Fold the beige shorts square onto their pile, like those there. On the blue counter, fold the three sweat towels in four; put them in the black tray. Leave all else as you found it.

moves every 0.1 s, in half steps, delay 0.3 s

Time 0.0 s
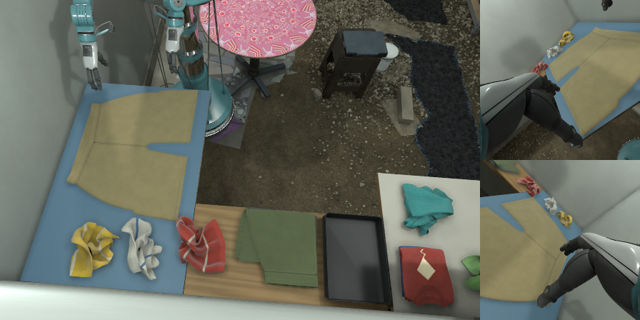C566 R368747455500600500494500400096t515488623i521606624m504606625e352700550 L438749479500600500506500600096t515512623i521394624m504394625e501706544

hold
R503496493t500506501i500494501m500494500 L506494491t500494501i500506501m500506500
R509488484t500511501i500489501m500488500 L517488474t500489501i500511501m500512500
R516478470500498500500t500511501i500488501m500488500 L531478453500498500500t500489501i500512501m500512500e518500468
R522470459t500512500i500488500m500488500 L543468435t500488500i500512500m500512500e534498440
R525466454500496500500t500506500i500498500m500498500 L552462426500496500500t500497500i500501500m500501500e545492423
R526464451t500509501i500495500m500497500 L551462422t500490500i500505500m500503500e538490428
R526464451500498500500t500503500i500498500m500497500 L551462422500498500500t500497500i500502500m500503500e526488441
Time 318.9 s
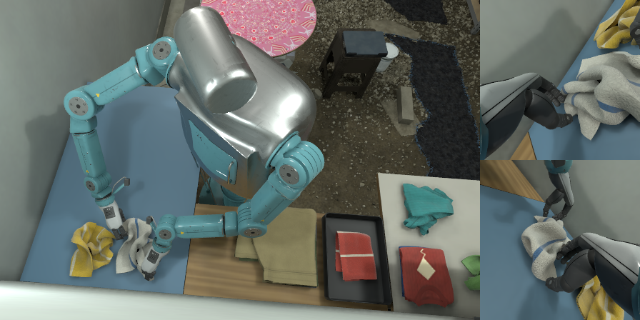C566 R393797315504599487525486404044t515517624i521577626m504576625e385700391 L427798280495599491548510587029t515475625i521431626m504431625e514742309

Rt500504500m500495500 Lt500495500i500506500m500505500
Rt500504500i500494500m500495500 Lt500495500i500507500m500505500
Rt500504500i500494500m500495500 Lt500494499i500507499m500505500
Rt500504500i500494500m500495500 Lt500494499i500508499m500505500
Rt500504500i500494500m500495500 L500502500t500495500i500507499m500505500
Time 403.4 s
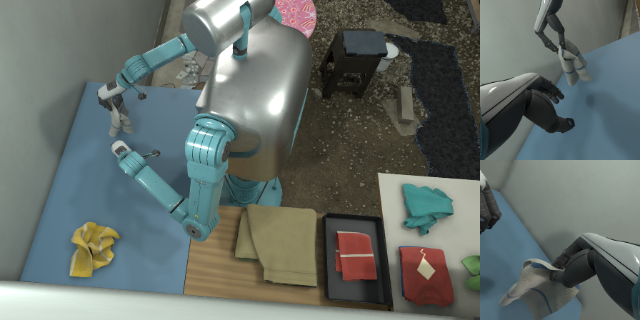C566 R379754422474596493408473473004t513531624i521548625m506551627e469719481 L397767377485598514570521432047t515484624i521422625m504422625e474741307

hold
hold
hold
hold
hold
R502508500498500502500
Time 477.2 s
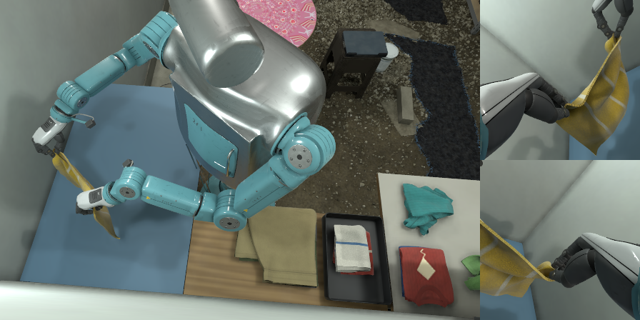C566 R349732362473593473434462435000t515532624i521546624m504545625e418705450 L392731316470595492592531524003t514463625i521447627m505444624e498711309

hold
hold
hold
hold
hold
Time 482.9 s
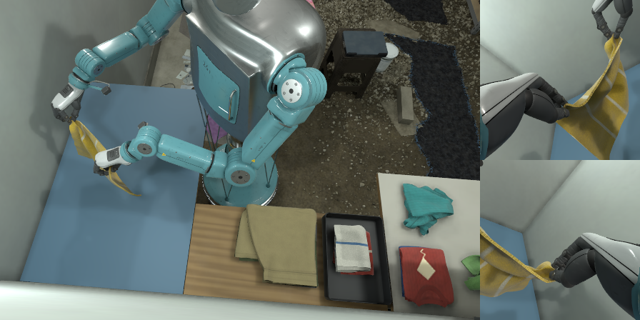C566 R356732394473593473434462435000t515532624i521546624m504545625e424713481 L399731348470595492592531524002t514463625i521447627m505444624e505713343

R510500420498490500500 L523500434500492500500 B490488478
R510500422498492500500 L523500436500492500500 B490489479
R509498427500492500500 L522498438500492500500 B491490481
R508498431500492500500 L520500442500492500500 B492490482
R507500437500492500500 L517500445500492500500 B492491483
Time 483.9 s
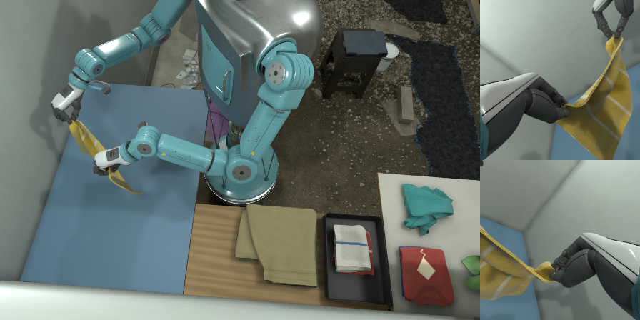C566 R356732394473593473434462435000t515532624i521546624m504545625e427711479 L399731348470595492592532524002t514463625i521447627m505444624e505712345

R502498481 L507500484500498500500 B498497496
R502500489 L502500491 B499499498
hold
hold
hold
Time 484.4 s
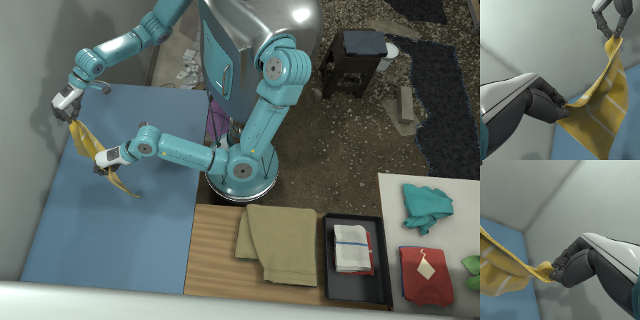C566 R356731394473593474434462435000t515532624i521546624m504545625e428709479 L399731348470595492592531524002t514463625i521447627m505444624e505711346

hold
hold
R500500500
R502500500498498502500 L502500498499498504500
R502500502495496505500 L503500493496494509500
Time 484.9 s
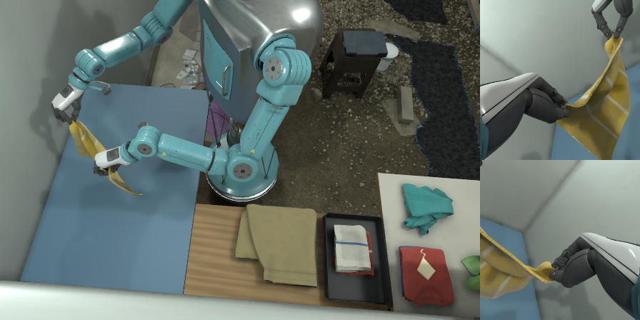C566 R356732394473593474434462435000t515532624i521546624m504545625e428709479 L399731348470595492592531524002t514463625i521447627m505444624e505711346

R503502503491496508500 L504502489495490513500
R505502505488494511500 L505502487494486518500
R505502505488492511500 L505502487492486520500
R503502505488492511500 L505502487492486520500
R503500503486492511500 L505504487492486520500
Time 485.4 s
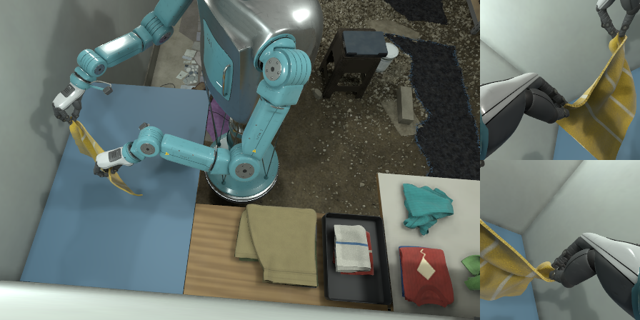C566 R356732394470590469437457435000t516532624i521546624m504545625e429711482 L399731346464592488588538527002t514462625i521446627m505444624e509714348

R505502503488494511500 L505504487492486520500
R505502503490494508500 L504504489493488516500
R503502503493496508500 L502502491496490511500
L501502494497494507500
hold
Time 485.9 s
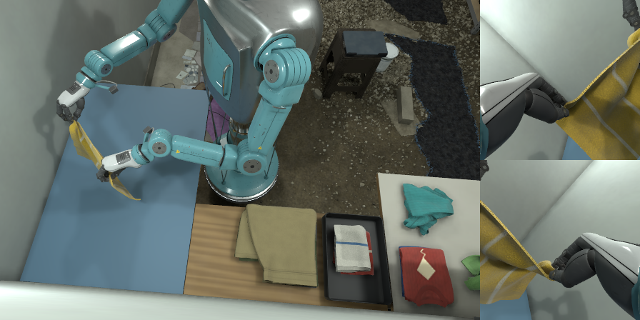C566 R357732394464583457446444437000t516532624i521546624m504545625e431713488 L400732342450583477576555534002t514462624i521446627m505444625e514720356

hold
hold
hold
hold
hold
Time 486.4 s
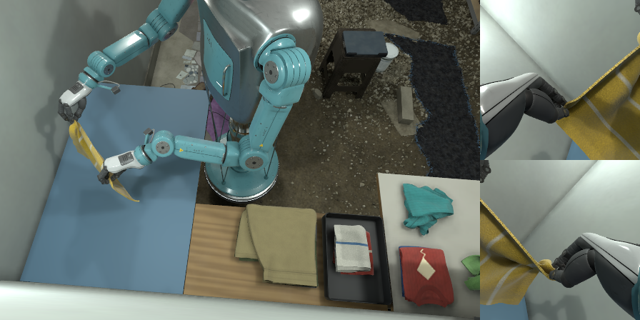C566 R357732395462581455448441438000t516532624i521546624m504545625e431713488 L400732341447581474572559536002t514462624i521446627m505443625e515721358

hold
hold
hold
hold
hold
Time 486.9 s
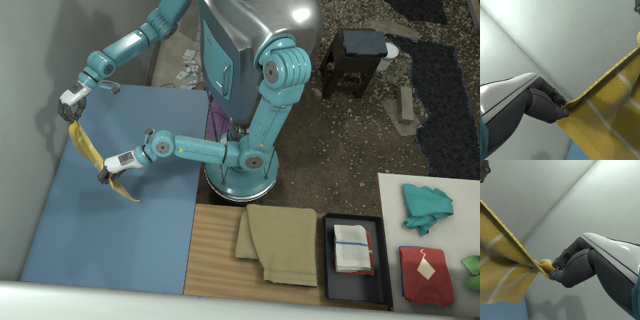C566 R357732395462581455448441438000t516532624i521546624m504545625e431713488 L400732341447581474572559536002t514462624i521446627m505443625e515721358

hold
hold
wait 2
Le502496489
Le501492477
Le502488469
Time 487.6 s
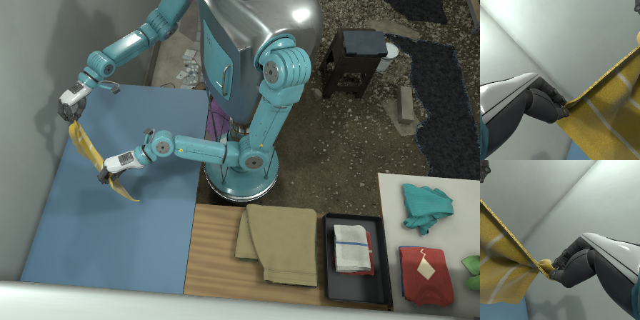C566 R357732395462581455448441438000t516532624i521546624m504545625e431713488 L400732341447581473572559536002t514462624i521446627m505443625e515721358

R500502498500502500500 L498502498e500486469
R494508493500508500500 L493508495502502500500e496488480
R493518487502516498500 L489518494502504498500e494492489
R492526483502524498500 L486526493501506496500e491494494
R495534485503530497500 L489532494501508496500
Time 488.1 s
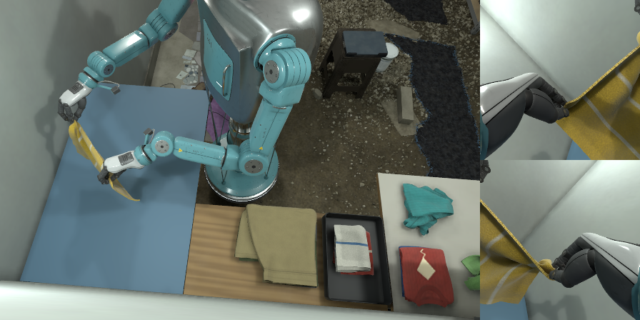C566 R357733394461581456447441439000t516532624i521546624m504545625e432714487 L399733341447581474572559536002t514462624i521446627m505443625e514718352

R500538492503530497500 L494538499502508498500
R508540500502526500500e555514449 L503540503502508498500
R516542509500520500500e546514474 L513540512
R519540514500516500500e539514490 L519538514500504500500
R522536518502512500500e533512501 L522538518500504500500
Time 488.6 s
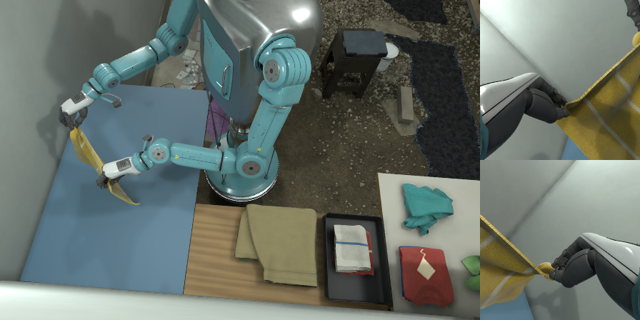C566 R355740392455583466433444451000t515532624i521546624m504545625e446718470 L397740340448583478576556532002t514462624i521446627m505444625e513717351

R524534517502508500500e527512511 L525536519
R527534519e523512520 L525534521502502500500
R525534521500504500500e522514524 L527532521
R527532523e520512526 L527532521
R527532523500502500500e520512528 L529532522
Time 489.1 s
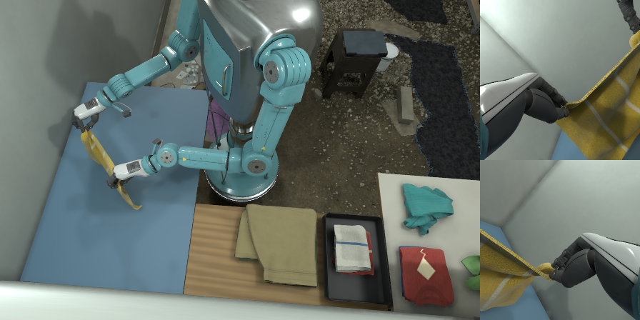C566 R362751397452583472428445458000t515532624i521546624m504545625e454722471 L403751345448583480577556530002t514462624i521446627m505444625e520721355

R527530523500502500500e522510526 L529530522500500498500
R529530522e525510521 L529530522
R529528522502502500500e525510521 L527528523
R529530522502502500500e525508519 L527530523500502500500
R527530523500502500500e530508514 L529530522
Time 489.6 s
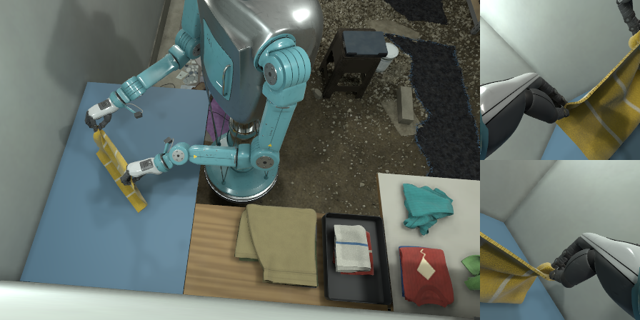C566 R368759402452583473427445460000t515532624i521546624m504545625e460725478 L410758350449584480578555530002t514462624i521446627m505444625e527724361

R527530523500502500500e533506511 L530530524
R529530522e530506514 L530530524
R530528524500504498500e525504519 L529528522
R530530524e521504522 L529528522500500498500
R529528522e521504520 L530528524
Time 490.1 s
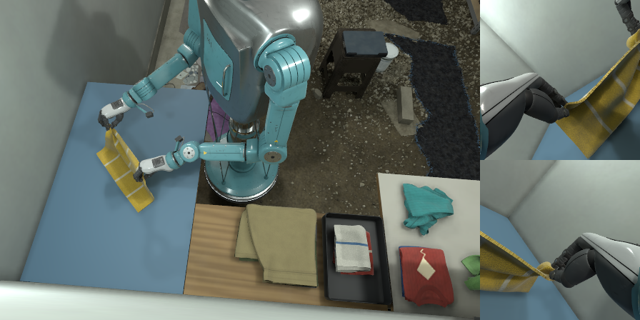C566 R376766408451583474426445461000t515532624i521546624m504545625e467727482 L417766356448584481578555529002t514462624i521446627m505444625e533726369

R529528522502502500500e519502522 L529530522
R530528524e517502523 L530530524502500500500e521500522
R530528524500502500500e516502525 L530528524e520498508
R532528524500502498500e514502526 L530526524500500498500e521498504
R530526524e510500528 L530526524e519498502
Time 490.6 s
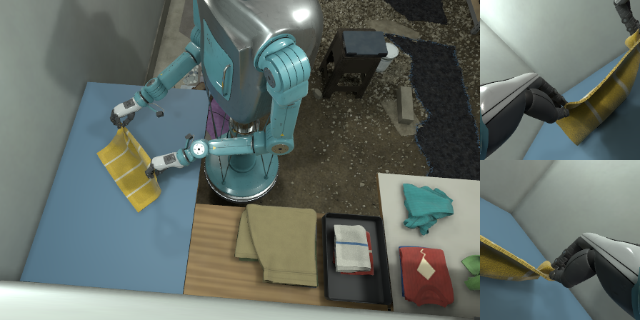C566 R384775415451584476425446463000t515532624i521546624m504545625e472727488 L426775363449584481579554529002t514462624i521446627m505444625e539727377

R530526524502502500500e506500529 L530526524e518498498
R530528524502502500500e502498530 L532528524502500500500e518498498
R530528524502504498500e498498531 L532528524
R529528522e494496530 L530528524
R529530522e492496528 L529528522500500498500
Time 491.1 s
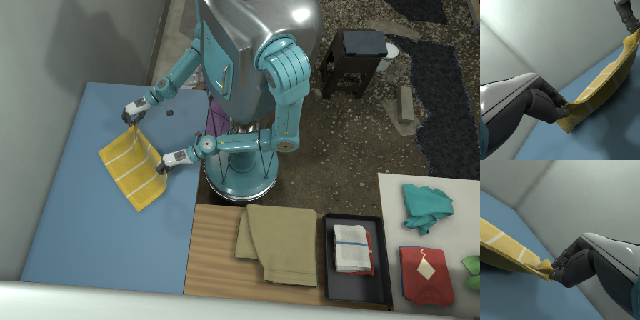C566 R392781421452584477424446464000t515532624i521546624m504545625e475728495 L433781369450584481579554529002t514462624i521446627m505444625e544726377

R530530524500502500500e491496526 L527528523
R530530524e493496524 L529530522
R529530522 L529532522
R525528521 L527528521
R520522516500502500500 L520522516
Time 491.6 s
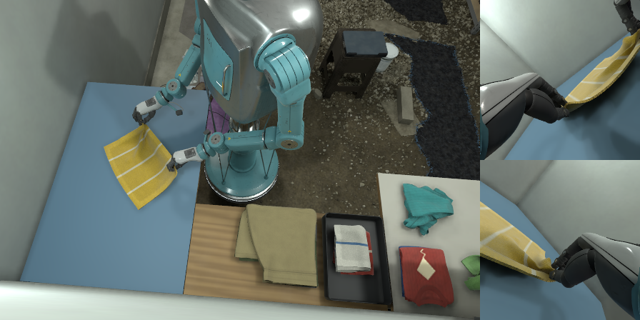C566 R400789427452585478423447465000t515532624i521546624m504545625e473727502 L442789375450585482580553530002t514462624i521446627m505444625e547726379

R513516512 L515516511
R507508505
hold
hold
hold
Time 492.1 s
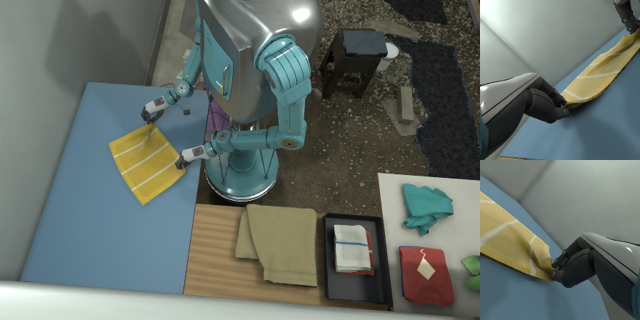C566 R405794431451585479422447466000t515532624i521546624m504545625e474726504 L447794379450585482580553530002t514462624i521446627m505444625e548726379

R502504502 L500504502500498502500
R505508503498498502500 L503508505
R505510503 L503510505498496502500
R505508503500498502500 L505512505498494502500
R503506503
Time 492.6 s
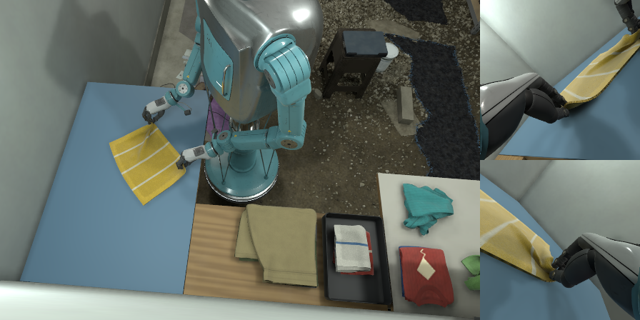C566 R405795431451584478423446466000t515532624i521546624m504545625e474726504 L447795379450584481579554530002t514462624i521446627m505444625e547726379

R500502502
hold
hold
hold
R500498500t503525490i497486492m500495496 L500498500t504473488i498521491m500506497
R500496500t501511496i499502499m500509500 L500496500t502491495i499505497m500496499
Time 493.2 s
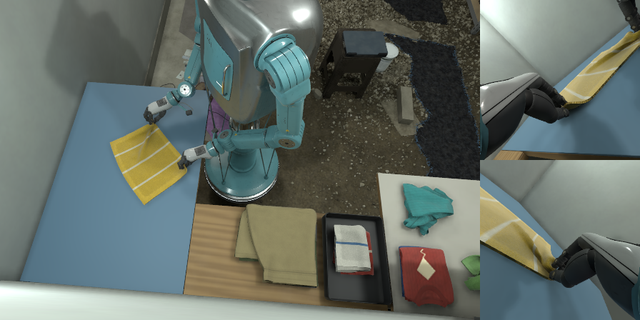C566 R406796432451584478424446465000t515532624i521546624m504545625e473726504 L447796380450584479577555532002t514462624i521446627m505444625e546726380

R500494500t500493500i500522502m500522501 L500494500t501512500i500486499m500487500
R500492500t500485501i500524501m500526502 L500494500t501520500i500479499m500483501
R500494500t500481502i499522500m501518500 L500494500t502523501i500478499m500483501
R500494500t500489501i499514499m500512500 L500494500t501513500i500487499m500492500
R500494500t500497500i499506500 L500492500t500504500i500496500m500498500
R500494500i500502500 L500492500
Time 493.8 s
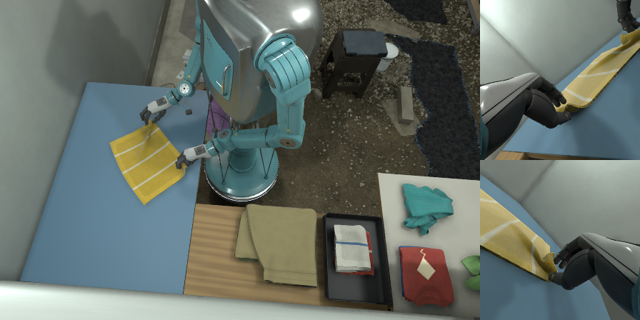C566 R406795432451584478424446465033t515521624i522569626m504570626e474726505 L447795380450584479577555532036t515478624i521428626m504427625e547726380

Rm500501500 Li500501500
R500498500
hold
hold
hold
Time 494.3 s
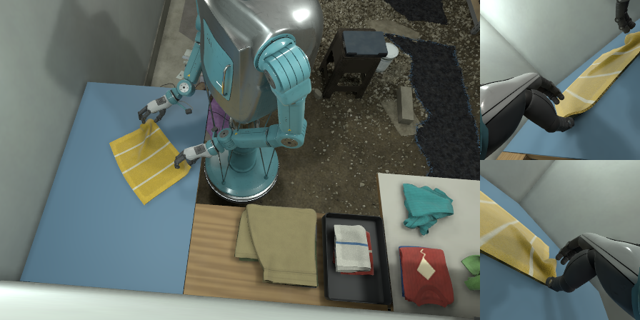C566 R406794432451584478424446465042t515518624i521575625m504575625e474726506 L447794380450584479577555532043t515482624i521425625m504425625e548726381

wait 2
R513496503 L511496506
R524490509 L525490511
R534478515 L536478515
R535464519500500498500 L535464513502500498500
R517456515504494491500 L520454508504496491500e543486521
R493450508509486484500 L498448500506492482500e524492526
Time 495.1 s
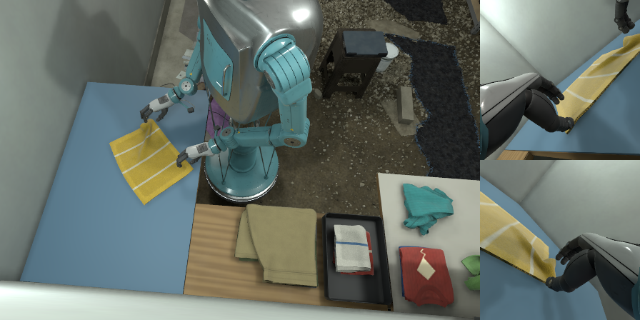C566 R411790434451584478423446465042t515518624i521575625m504575625e478725509 L453790382450584480578554532043t515482624i521425625m504425625e553725381

R478444501512480479500 L483446496510490478500e503500512
R471446498511480477500 L474448493511488475500e484506491
R466458487513480477500 L469458488513488475500e463512481
R460470478516480478500 L462468477513486477500e447516472
R454478469516482480500 L456478468512486479500e435516465
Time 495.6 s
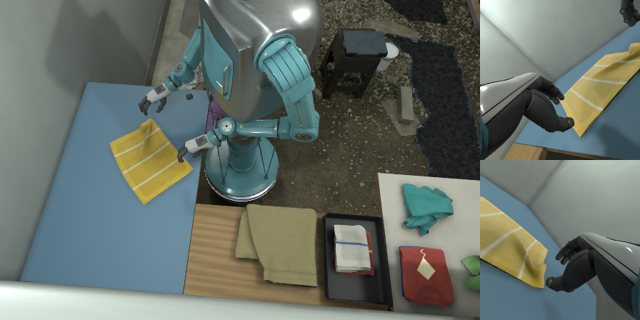C566 R409777435468593480422462451042t515518624i521575625m504575625e474721521 L451777382467593483582537543043t515482624i521425625m504425625e558723384

R454482465512486481500 L453484461510486481500e430512468
R460488468509490486500 L460488466509490486500e440506470
R470492476506492491500 L472492475506492491500e454502467
R485496487503496493500 L487496486503496495500
L495498495502498498500
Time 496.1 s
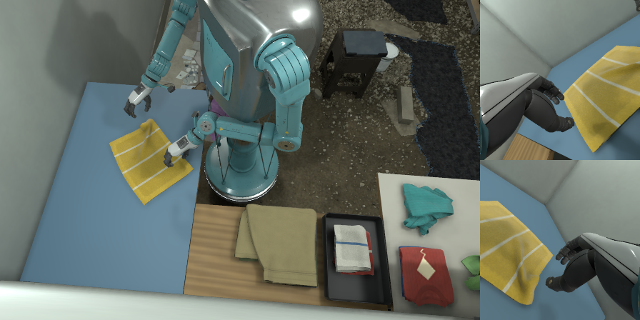C566 R399773428484598487424479438042t515518624i521575625m504575625e448716518 L442773374483598489582520554043t515482624i521425625m504425625e542727376

L500500500
hold
hold
R499506494t500495500i500505500m500505500 L495506495t500505500i500494500m500494500
R496512491502502498500 L490512490502500498500
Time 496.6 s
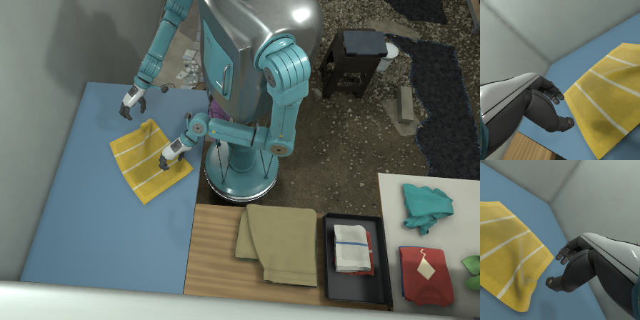C566 R397772427487598488425482436042t515518624i521575625m504575625e444715517 L440772373486599490581517556043t515482624i521425625m504425625e539727374

R493518487503504497500 L485516485503498497500t500505500
R488522484505504495500 L480520482503498495500
R488524482505506495500 L479524480503498495500
R488524482503506495500 L479524478503498495500
R490524480503506495500 L479526480505498495500e468496476
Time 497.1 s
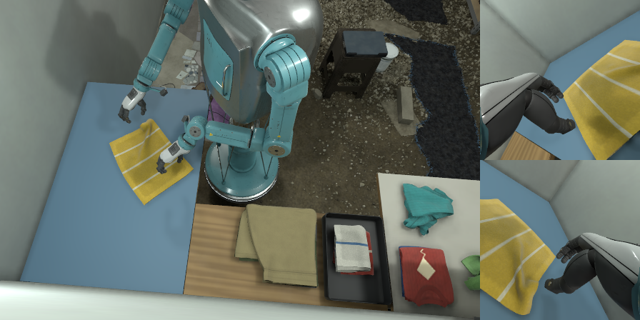C566 R396776424489599491423485437051t515514624i521580625m504580625e444717512 L437776370488599492581514557053t515487624i521419625m504419625e535727373

R490524482505506493500 L480526482505500495500e464492465
R490526482505506493500 L479526480505498493500e466492473
R490528484505506493500 L479526480505498493500
R490528484507508492500 L482528483507498492500
R489530486507508492500 L485530485507498492500
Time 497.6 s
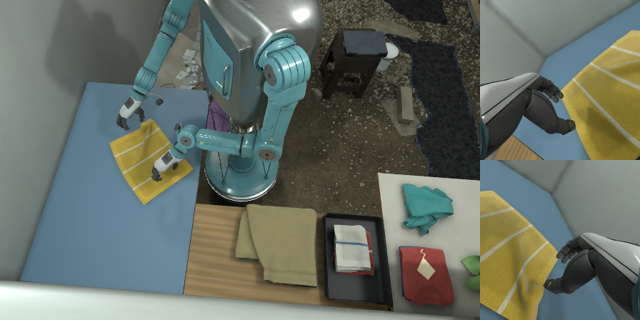C566 R393783420494600495419492441051t515514624i521580625m504580625e442719503 L432783365494600496581508558054t515488624i521419625m504419625e527725367

R492532490505506495500 L487532488505498493500
R495536495503504497500 L492536493
R495536497 L495536497
R495536497 L497536497
R497530497500500500500 L498530498
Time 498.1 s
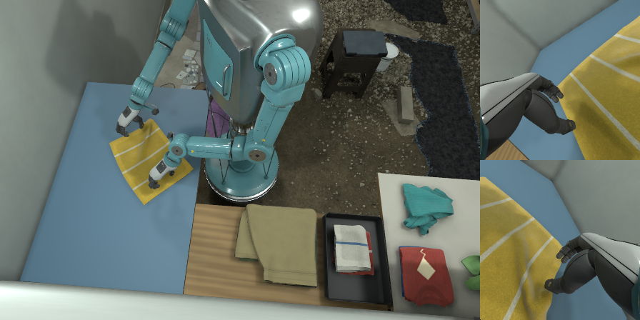C566 R391791417499600500416499446051t515514624i521580625m504580625e442719493 L428791362500600500580500560054t515488624i521419625m504419625e519724367

R500522498 L498522498
R500510500 L500510500
hold
hold
L500502500
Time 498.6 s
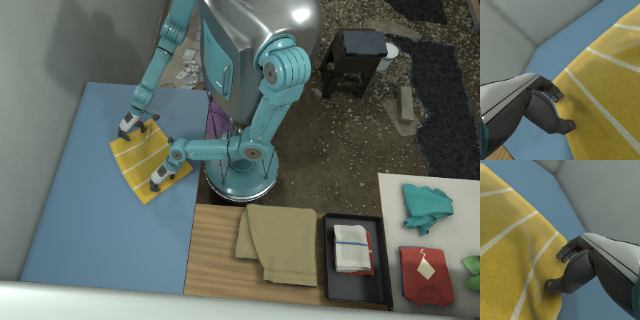C566 R391798416500600500416500446051t515514624i521580625m504580625e442720489 L428798361500600500580501560054t515488624i521419625m504419625e516724369

R500504500 L500504500
R500506500 L500504500
R500508500 L500504500
R500508500 L500504500
R500508500 L500504500
R500508500 L500504500
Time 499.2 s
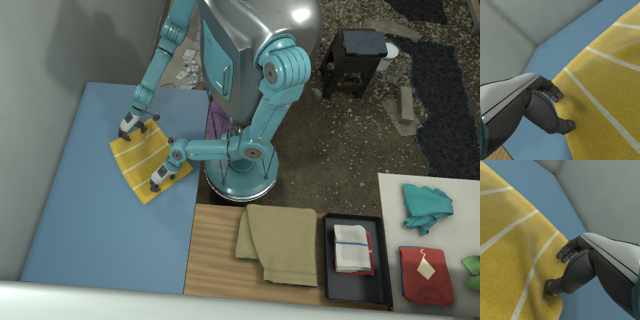C566 R391798416499600500416500446051t515514624i521580625m504580625e442720488 L428798361499600500580501560054t515488624i521419625m504419625e516724369

L500506500
Rm500501500 Lm499500500
Lt501500500
Lm499499500
R502506502m501502501
Ri501501501
Rt500501501 Li501500501m500499501
hold
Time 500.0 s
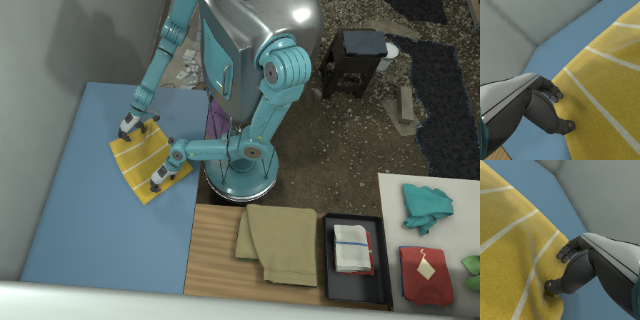C566 R390799416499600500416499446052t515513624i521580625m504580625e442720488 L428799361499600500580501560054t515488624i521419625m504419625e516724369

Rt500502500i500499500
Rt500505500i500494500m499495500 Lt501495500i500505500m500505500
L500506500
Rt500505500 Lt500495500i500506499m500505500
Rt500505500i500493500m500495500 L502506500t500495500i500506500m500505500
Ri500493500m500495500 Li500506500m500505500
Rt501505499i500492499m500495500 Lt500496500i500505500m500505500
Rt501505499i500492499m500495500 Lt500496500i500506500m500505500
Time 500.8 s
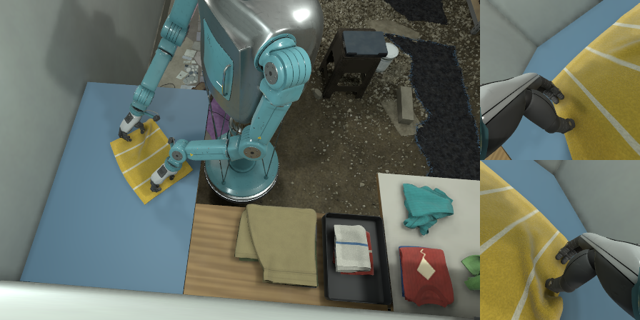C566 R390799416499600500416499446045t515516625i521575626m504576625e443720488 L428799361499600499580501560046t515484624i521424625m504424625e516724369

Rt501505500i500493500m500495500 Lt500496500i500506500m500505500
Rt500504500m500495500 L502508500t500495500i500506500m500505500
Rt500504500i500495500m500495500 Lt500495500i500507500m500505500
Rt500505500i500493499m500495500 Lt500495500i500507500m500505500
R500508502t500505500i500493499m500496500 L504506501t500495500i500507500m500505500
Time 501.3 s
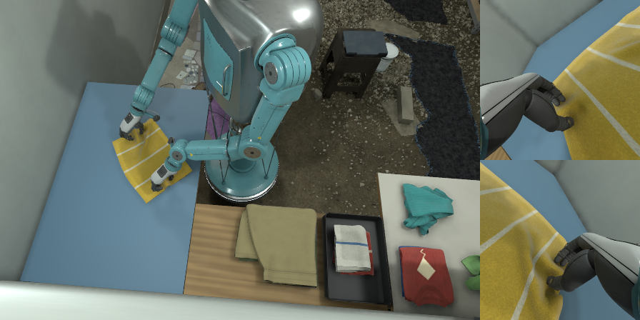C566 R390799416499600500416499446030t515521624i521565626m504568625e443720488 L428799361499600500580501560034t515480624i521432626m504431625e516724369

Rt500505500i500494500m500496500 Lt500495500i500507499m500505500
Rt500505500i500495500m500496500 L502506500t500494500i500507499m500505500
Rt500505500i500495500m500496500 Lt500494500i500507500m500505501
Rt500506500i500494500m500496501 Lt501494500i500505500m500504500
Rt500506500i500494500m500496501 L502508500t501494500i500506500m500505500
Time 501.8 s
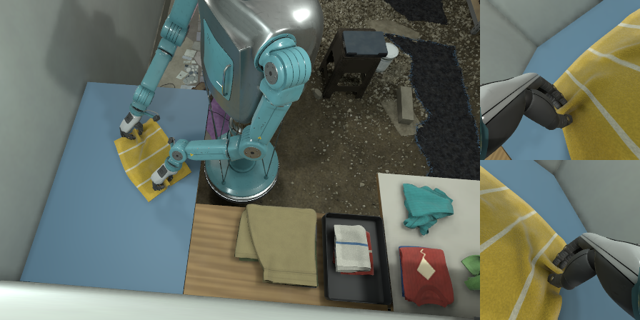C566 R390799416499600500416499446018t515526624i521557626m504561625e442720487 L428799361499600500580501560020t515475625i521441626m504439625e516724369

Rt500506500i500493499m500496501 Lt501493500i500507499m500506500
Ri499493498m500494500 Lt500492499i500507498
Rt500502499i499496499m500494499 L502506502t500497499m500506499
Rm500493499 Lt501489497i499507498m500504498
R503508503m500494499 Lt502477493i498513495m501507497
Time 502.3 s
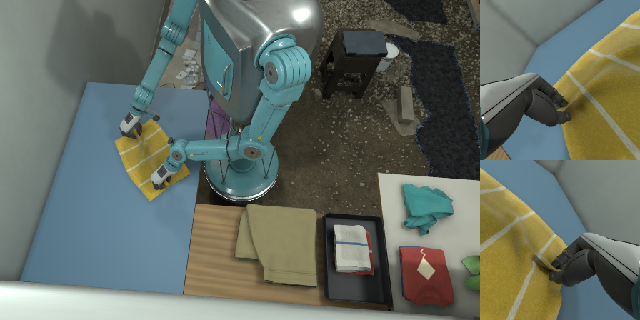C566 R390799416499600500416499446009t515530625i522552626m504556626e442720487 L428799361499600500580501560009t515470625i522448626m504445626e516724369

R503506503t501505499i500497499m500499499 Lt504467487i497519491m501509495
Rt502517496i499490496m501497497 Lt504465486i497520490m501510495
Rt503527491i498483493m501494496 Li497520490
R500508502t504533487i497480490m501491495 L502508500i497519490
Ri497480490m500491495 Lt504466486i497520490m500509496
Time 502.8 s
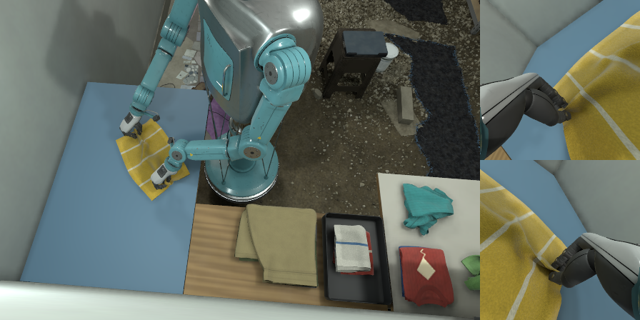C566 R390799416499600500416499446006t515530625i521550625m504551625e442720488 L428799361499600500580501560002t514468625i521452625m504449624e516724369

Rt504532487 L504506499
Rt504532487m500491496 Lm501509496
Rm501490496 Lt505465485
hold
Rt504533486i496479489m502490495 L502508500
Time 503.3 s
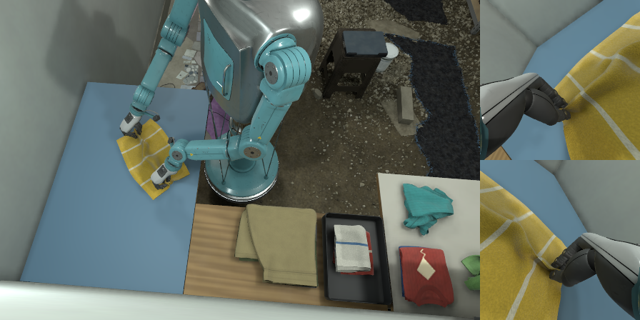C566 R390799416499600500416500446002t515532624i522549625m503550624e442720488 L428799361499600500580501560001t514467625i521452625m503450624e516724369

hold
hold
Ri496479489
L502506500
hold
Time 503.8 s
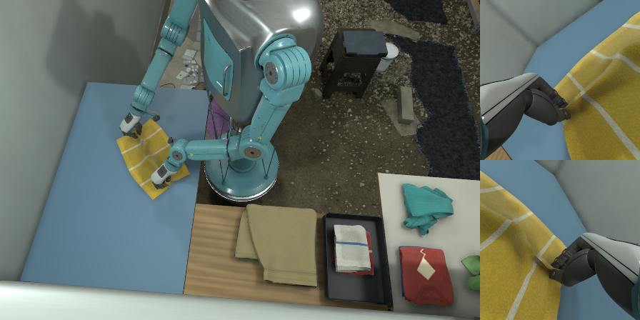C566 R390799416499600500416499446002t515532624i522549625m504549625e442720487 L428799361499600500580501560001t514467625i521452625m505450624e516724369

R500506502
hold
hold
R500508502 L502508500
hold
L502506500
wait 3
L502508500
hold
hold
R500498502 L502498500
R502488502 L502488500
R500472502 L500472500
R500460500 L500460500
R496456499497498503500 L498456498498500502500
R489460494495496505500 L493460495495502505500
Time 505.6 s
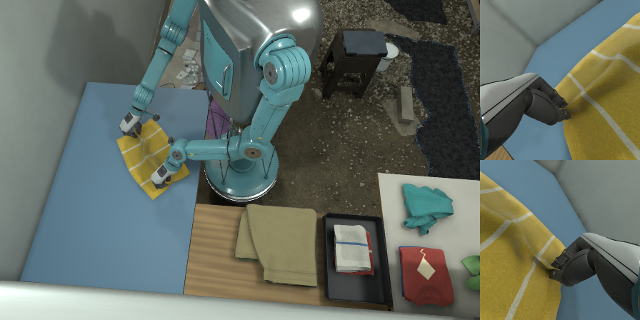C566 R391797416500600500416500446002t515532624i522549625m504550625e442720490 L428797361500600500580501560001t514467625i521452625m505450624e517724369

R480462492495496507500 L489462494495502507500
R477462489495496507500 L486464493495500505500
R475466489497498505500 L484466491497500505500
R473468489497498505500 L482468492497502505500
R471468488497496505500 L481470490497502505500
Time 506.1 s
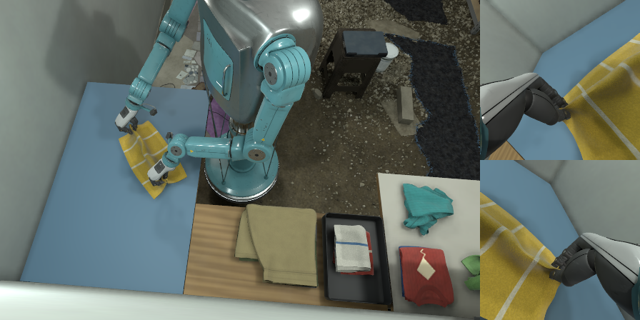C566 R388786415495600497417495444002t515532624i522549625m504550625e440719493 L426786360496600497580505559001t514467625i521452625m505450624e519724367

R470470486495496505500 L481470490495502505500
R468472484495496505500m501489494 L479472488495500505500
R468474484495498505500 L477474489495500505500
R468476482495498507500 L477476487495502507500
R469478478493496508500 L476478483496502509500m500509495
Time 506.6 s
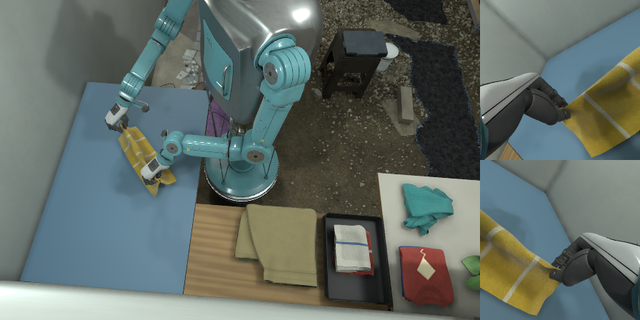C566 R380778411491599493419489442002t515533624i522549625m504550625e436716492 L421778357492599493581511558001t514467625i521452625m505450624e517724365

R469480478493496508500 L473480479494502509500e485492485
R469482478494496509500 L471482478493500508500
R466484477494496509500 L468484476493500508500
R466484477493496508500 L468486476496500509500
R468486476493498508500 L468486474496502509500
